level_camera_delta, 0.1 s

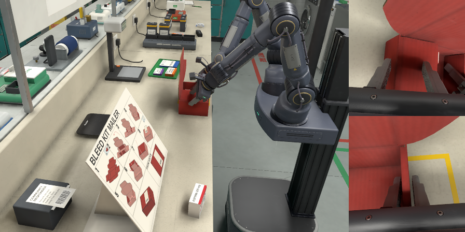R 108 715 1511, -63 77 10, 11 -5 99, 17. L 98 657 1307, -46 75 47, 9 -49 87, 52. Base. Camera 744, 1 50 87, 100 -3 0

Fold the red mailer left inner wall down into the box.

R500506499501501502500 L501512506482501500497
